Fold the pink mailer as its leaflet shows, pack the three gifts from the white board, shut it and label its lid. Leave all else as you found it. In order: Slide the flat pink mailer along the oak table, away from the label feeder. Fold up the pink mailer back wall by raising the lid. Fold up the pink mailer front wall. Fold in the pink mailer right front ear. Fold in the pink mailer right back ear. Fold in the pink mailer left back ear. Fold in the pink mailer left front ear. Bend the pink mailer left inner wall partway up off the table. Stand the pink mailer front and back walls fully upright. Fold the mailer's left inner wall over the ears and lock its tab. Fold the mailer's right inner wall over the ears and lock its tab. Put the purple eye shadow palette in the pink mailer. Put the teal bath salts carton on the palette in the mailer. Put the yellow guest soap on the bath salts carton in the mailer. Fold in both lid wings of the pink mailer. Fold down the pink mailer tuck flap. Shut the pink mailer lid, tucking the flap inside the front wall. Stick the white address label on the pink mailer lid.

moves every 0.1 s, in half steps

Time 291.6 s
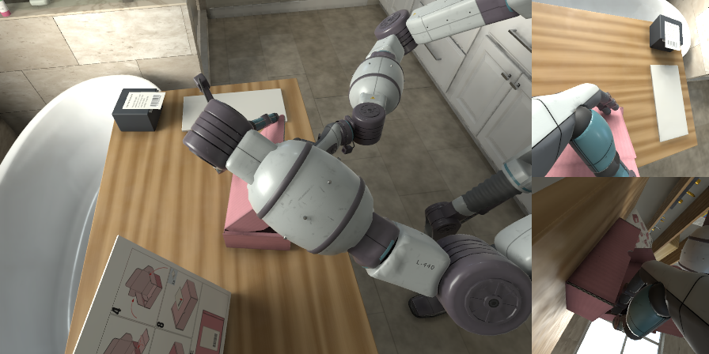C554 R501658380403507524475496403000t520543653i531561653m506564652e605649496 L488639373555548568565424502119t523518649i530365651m506364651e575626287

L498508498500518502500t498500500
Rt502521493 L508508498502512508500
Rt502524492i498488495m500495498 L516506499501504514500
Rt503527490i498486494m500494497 L518504499501500516500
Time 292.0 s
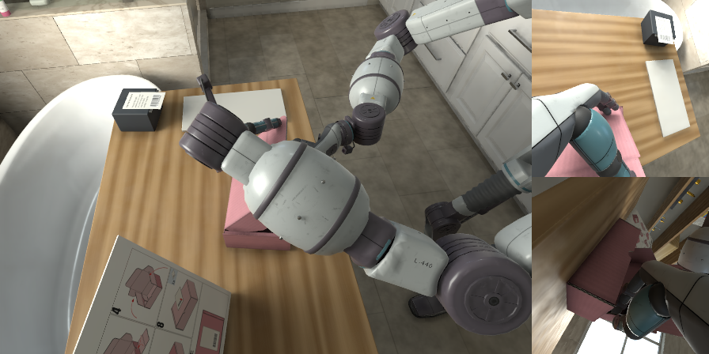C554 R501658379403507524475496403000t520544653i531561654m506564652e605649496 L489640373558551564568427496119t523519649i530365651m506364652e575625286

Rt503528489i498485493 L516504499501500516500
Ri499484493 L512508501501500516500
Ri499484492 L510510501501500516500
L510514501501500516500t496498500
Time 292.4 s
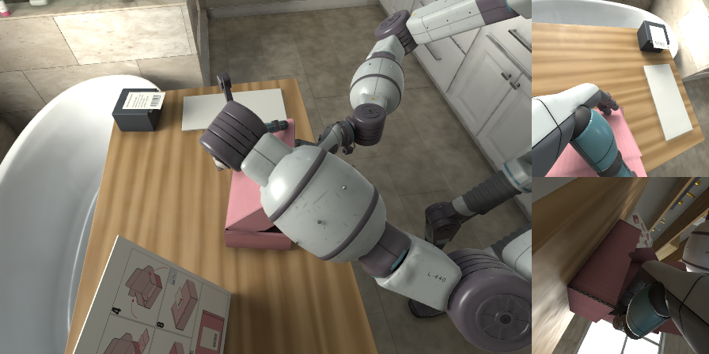C554 R501659379403507524475497403000t520544653i528561654m505563651e605649496 L491641372552557564576435496119t524521649i530365651m507365652e578629281

L510516501501500516500m499500500
Ri495488494 L508518500503500518500t495496500
L506522500503500518500t494496500m499500500
L502524500501500518500t493495501
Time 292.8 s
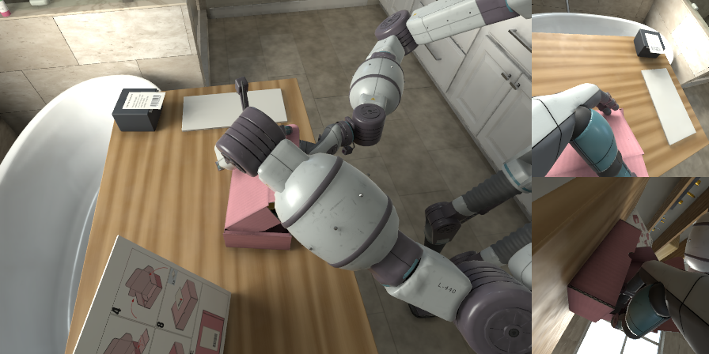C554 R501659379403507524475496403000t523544653i532561654m505564652e605650496 L492643372546561565583444495119t525521648i530365651m506365652e582633278

Ri496484493m501493497 L498522502501500516500t494497500
L498524502501500514500t496494502i500503501m500502500
Rt501527489i499483492 L498522500501498510500t497489503i499506502m500503501
Ri503481491 L498514500t497493502i500503501m500502500
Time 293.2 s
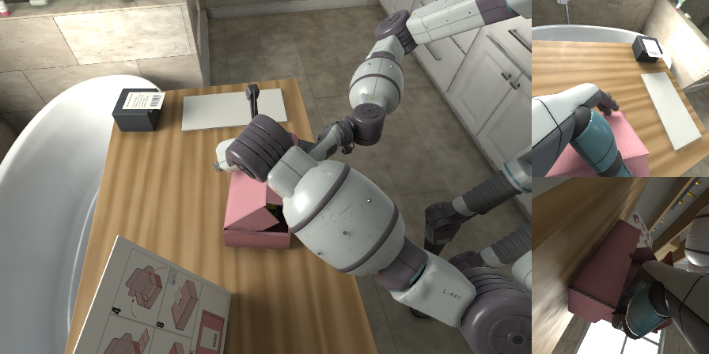C554 R501659380403507524475497403000t522544653i527561654m506564652e605649496 L491647372540565565587451495119t524520648i530368651m506366652e585636277

hold
Rt498528489i498485493 Lt497496501
Rt498525490i498486493m501494497 Lt497501500i500496499m500498500
Rt497519493i498490496m500496498 L500502500t496502500
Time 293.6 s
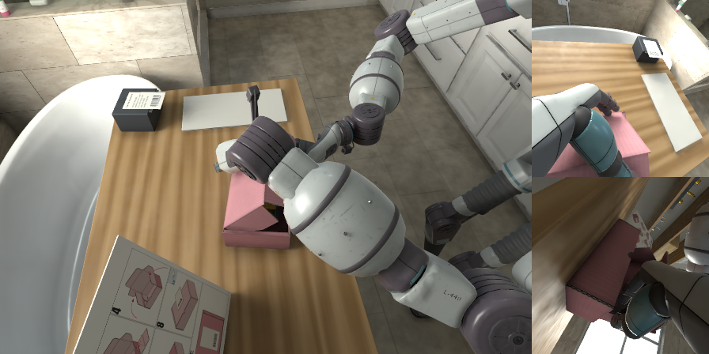C554 R501658380403506524475496403000t524544653i533561654m506563652e605649496 L491647372540565565587451495119t525518649i530368652m506367652e585636277

Rt496522491i496489495 L498482494500502502500t495502500
Rt497519493 L495460490498502498500t494500500e484472495
L491460489499502490500t494498500e476464503
L490474493499500484500t497496501i500503501m500501501
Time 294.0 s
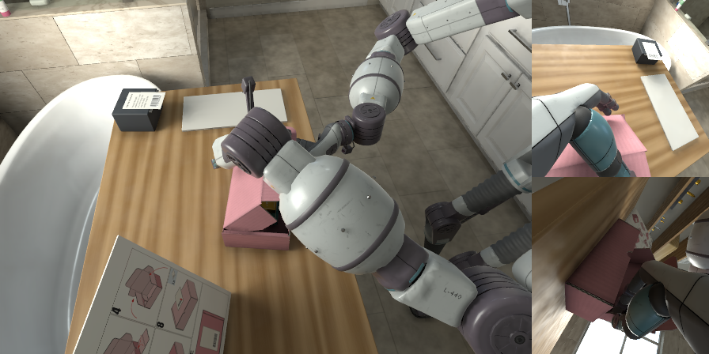C554 R501658379403506524475496403000t522544653i529561654m505564652e605649496 L490641371542564564586449494119t521520649i530365651m506365652e582632277

L494488494500500492500t500497501i500505503m500504503
L498482492500500504500t501498501i500506503m500506503
Rt499520492i500488494m501495497 L505482490499500512500t501500500
Rt499523491i500486493m501494496 L509482490501500512500i500505502m500506501
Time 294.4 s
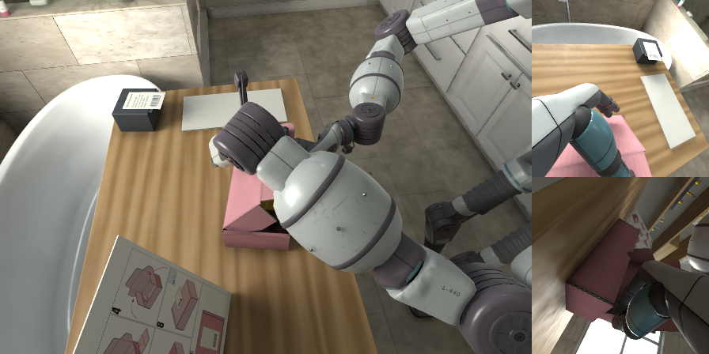C554 R501658380403506524475496403000t522544653i529561654m505564652e605649496 L490638370543564564585448495119t521518650i530370654m506370655e581630276

Rt498519493i501489495m501495497 L508486492501500512500i500504501m500504500
L506488494501500510500i500505501m500505500
L504488494501500512500i500507500m500507500
Ri499490496 L504488494501500512500m500505500
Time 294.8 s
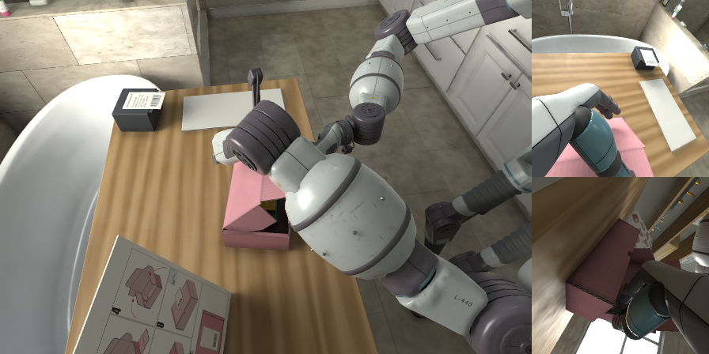C554 R501658380403506524475496403000t522544653i531561654m506564652e605649496 L491635368537566565589455494119t521518650i530377655m506376655e584632273

Rt498520493 L506490494501500512500i500506500m500507500
Rt499523491i498487494m500494497 L506490496501500510500i500504500
Rt498519494i499490496m500496498 L506492494501500510500i500504500m500504500
L504490496501500510500i500504500m500504500
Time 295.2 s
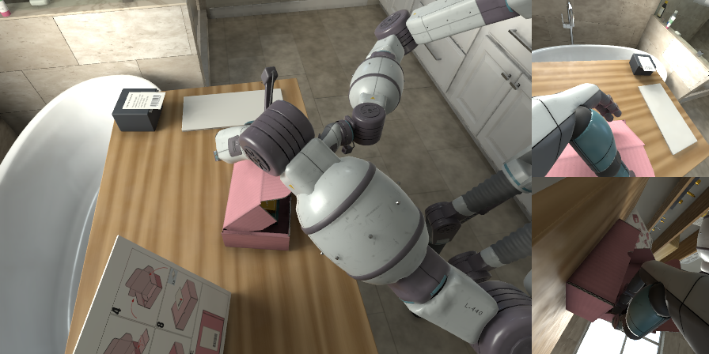C554 R501658380403507524475496403000t522544653i530561654m506564652e605649496 L492633367532569565593463494114t521518650i530384655m506383655e586633270

Li500504500m500504500
Li500504500m500504500
L500500500500500500500t500495502i500501500m499500500
Lt500485504i500507500m500503499
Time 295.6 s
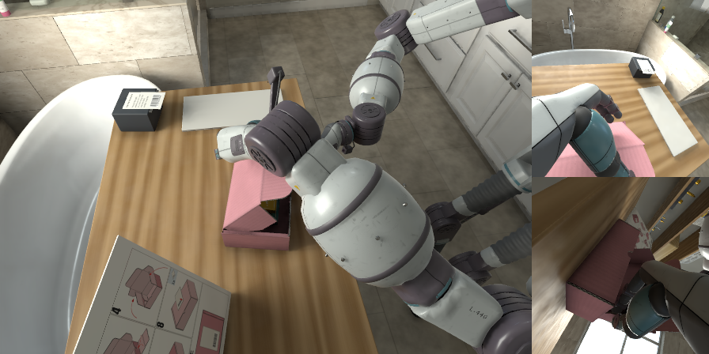C554 R501658380403507524475496403000t521544653i530562654m506564652e605649496 L492633367530569565594465494109t521518650i530388655m506387655e587634269

Lt500497502i500501500m500502500
Lt500498502m500502500
Lt500499500
Lt500492501
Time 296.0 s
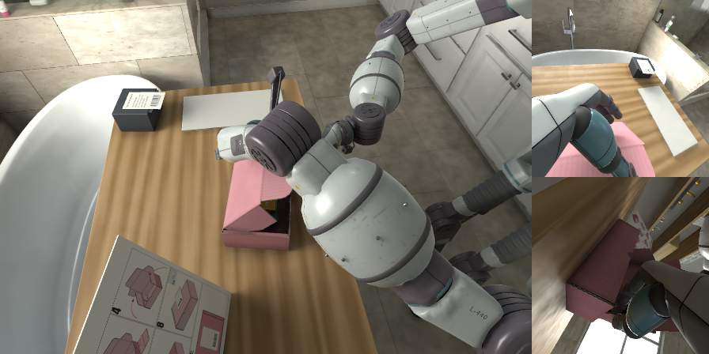C554 R501658380403507525475496403000t521544653i530562654m506564652e605649496 L492633367530570565594465494102t521511653i530390655m506389655e587634269

Lt500490501
Lt500490500
Lt500494501i500501500m500501500
Lt500488501i500508500m500505499
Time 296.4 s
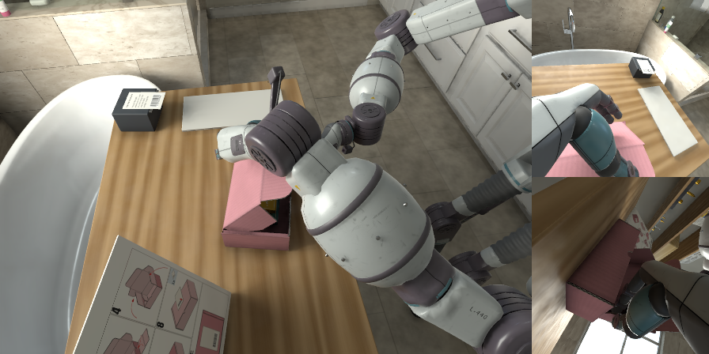C554 R501658380403507525475496403000t521544653i530562654m506564652e605649496 L492633367530570565594465494090t521499653i530389655m506389655e587634269

Lt500484501i500512500m500506499
L500496500t500491501i500504501m500501500
L500494500t500507499i500493500m500496501
Lt500508499
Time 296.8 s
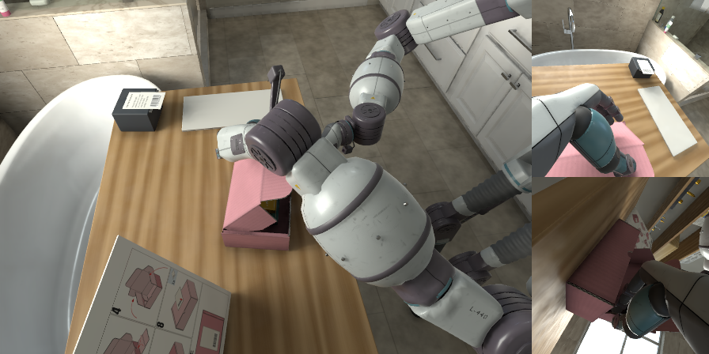C554 R501658380403507525475496403000t522544653i530562654m506564652e605649496 L492632367530569565594465494075t522489655i530395656m506392654e587633269

Lm500497500
hold
hold
L500494494501502512500
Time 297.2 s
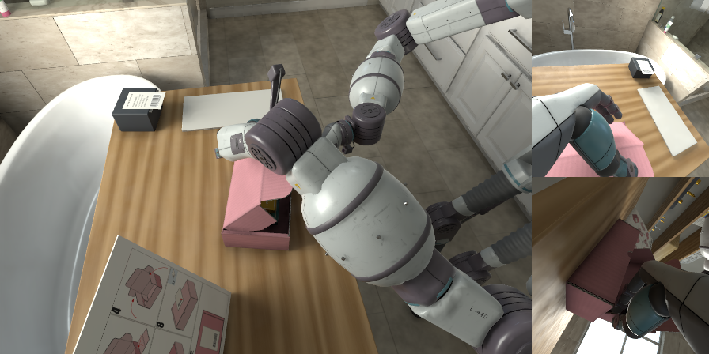C554 R501658380403507525475496403000t521544653i530562654m506564652e605649496 L492632367530570565594466494086t522495654i530389655m506389654e587633269

L503492490501504524500
L509500490503502526500
Rt499521492i499487494m501494497 L514514495503502520500
Rt499518493i499489495m501495497 L512532499502500508500
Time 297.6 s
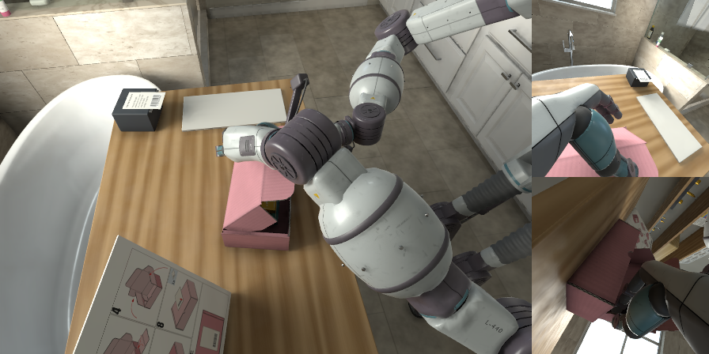C554 R501658380403507524475496403000t522544653i530561654m506564652e605649496 L493632365519573566598481492086t523495654i530389655m506389654e592637265

L506544500500500498500
L498550502499500486500t498500499
L492548502499500482500
L492532504499500486500t496498499
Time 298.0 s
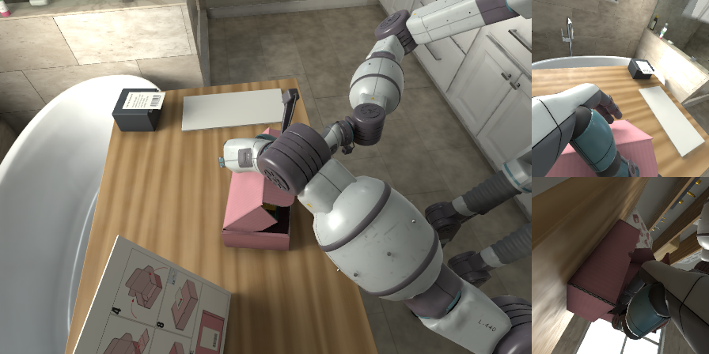C554 R501659380403507525475496403000t522544653i530561654m507564652e605649496 L493641365526571566596473492089t524498653i530389655m506389654e593639266

Lt496497500
hold
Lt495495501
hold
